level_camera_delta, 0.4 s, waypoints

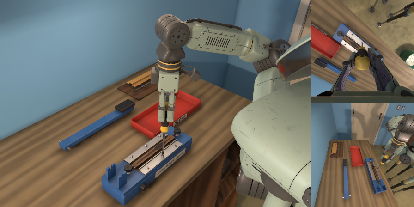R 53 544 739, 0 100 0, -3 0 -100, 31. Base. Camera 793, 2 57 82, 100 -4 0

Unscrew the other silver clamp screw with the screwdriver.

R500507500500512500491 B500500500
